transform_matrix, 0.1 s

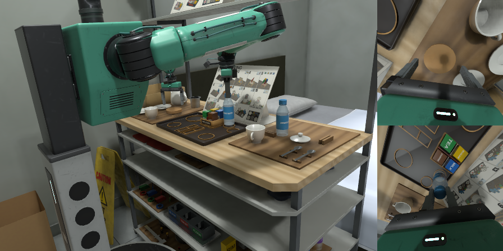R 600 -72 163, 0 0 -100, 75 67 0, 29. L 589 362 70, 0 0 -100, -45 89 0, 110. Base. Camera -306 -942 427, 58 76 -30, 78 -63 -8
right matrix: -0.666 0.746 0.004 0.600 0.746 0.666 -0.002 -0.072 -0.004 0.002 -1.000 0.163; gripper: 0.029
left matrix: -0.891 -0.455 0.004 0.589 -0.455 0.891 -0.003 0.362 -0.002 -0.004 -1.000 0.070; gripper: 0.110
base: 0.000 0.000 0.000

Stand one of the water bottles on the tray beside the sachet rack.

right matrix: -0.666 0.746 -0.002 0.601 0.746 0.666 0.010 -0.072 0.009 0.005 -1.000 0.159; gripper: 0.000
